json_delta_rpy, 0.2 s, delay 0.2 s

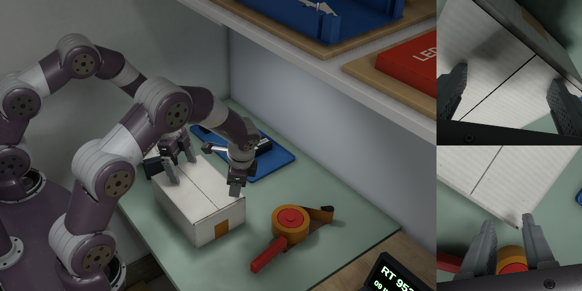R 504 -150 162, 7 24 -97, 76 62 21, 32. L 477 50 119, 9 -21 -97, 93 37 0, 94. Base. Camera -114 -816 1027, 51 60 -62, 74 -67 -4

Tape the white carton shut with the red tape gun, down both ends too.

{"right": {"position": {"x": 4.0, "y": -30.3, "z": -9.4}, "rotation": {"roll": -2.6, "pitch": 4.5, "yaw": -19.1}, "grip": 0.49}, "left": {"grip": 1.00}}
